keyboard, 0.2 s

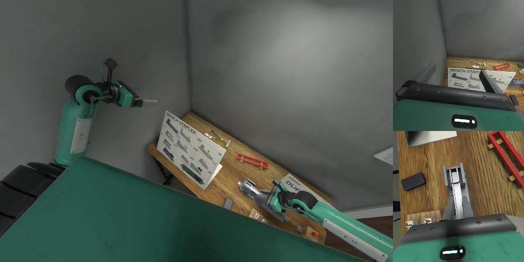R 337 774 171, -41 84 35, 65 -1 76, 20. L -213 362 462, 53 57 63, 73 9 -68, 110. Base. Camera 836, 0 80 60, 100 0 0

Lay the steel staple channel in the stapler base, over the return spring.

R> w1 z13
